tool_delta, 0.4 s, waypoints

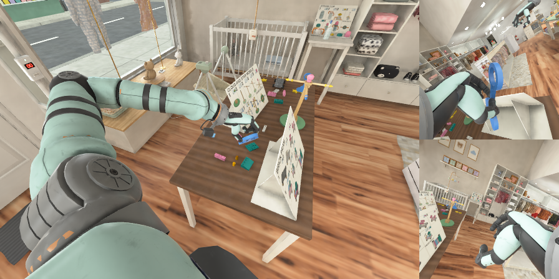R 488 310 108, -9 81 58, 67 -38 64, 22, tips 13 15 90, 14 63 91, 6 36 62. L 117 386 375, 40 90 -16, -91 37 -19, 0, tips 15 -28 91, 16 -45 92, 5 -37 57. Base. Head 42 44. Camera 750, -2 72 70, 100 3 0

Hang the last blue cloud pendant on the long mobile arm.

R499500500500500500501t500500500i500500500m500500500 L501499500500500500499t501497499i500503499m500500500 B557396587 E500500
